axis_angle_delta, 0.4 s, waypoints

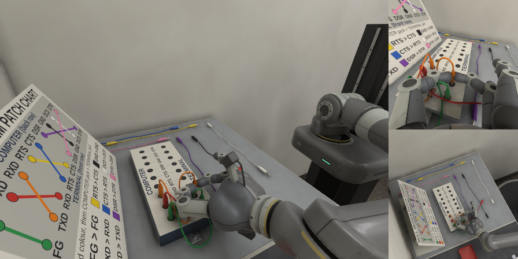R 662 152 889, 38 -86 -34, -91 -41 3, 3, tips 0 -15 157, 30 97 175, 0 12 159, -30 97 175. Base. Camera 766 480 1213, -26 -85 -46, -96 29 1

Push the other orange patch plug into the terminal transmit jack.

position: 0.0 0.0 -1.0; gripper: 0.0; thumb: 0.0 1.7 -1.0; index: 0.0 -0.1 0.0; middle: 0.0 -2.6 -1.7; ring: 0.0 -0.2 0.1
base: 0.0 0.0 0.0
